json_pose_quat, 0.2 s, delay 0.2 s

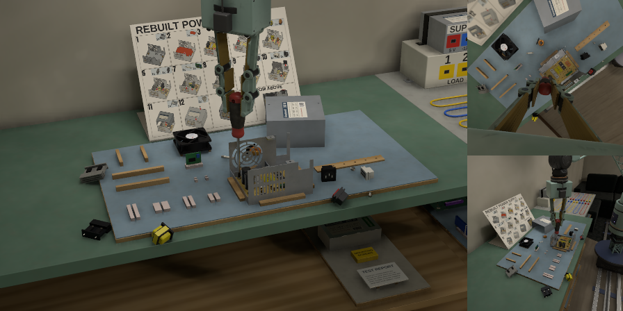R 834 613 209, 1 1 -100, -96 -28 -1, 30. Base. Camera -222 1558 816, 67 -59 -46, -67 -74 -3
{"arm": {"position": [0.834, 0.613, 0.209], "rotation": [0.008, -0.800, 0.600, 0.001], "gripper": 0.030}, "base": [0.000, 0.000, 0.000]}

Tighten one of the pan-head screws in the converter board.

{"arm": {"position": [0.833, 0.614, 0.206], "rotation": [0.008, -0.567, 0.824, -0.003], "gripper": 0.021}}
